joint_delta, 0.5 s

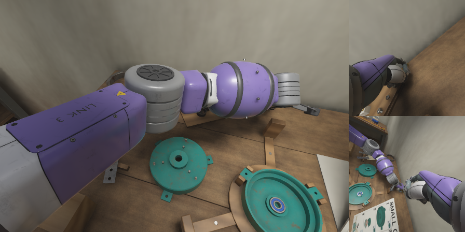R joints 129 62 -42 84 106 -110 -19, 460 -330 394, 0 0 -100, 61 79 1, 0, tips 33 78 94, 28 106 124, 6 40 64, -10 38 58. L joints 107 -9 -93 52 38 -59 69, 654 -154 3, 12 -2 -99, -98 14 -12, 0, tips 33 -78 94, 29 -110 121, 6 -40 64, -10 -38 59. Torso joints 352. Base. Head 17 49. Camera 183 23 428, 63 19 -75, 29 -96 0

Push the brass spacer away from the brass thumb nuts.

Rt500500501i501503497m500500500r500500500 L502553509583548536399500t500500500i500500499m500500500r500500500 B500500500
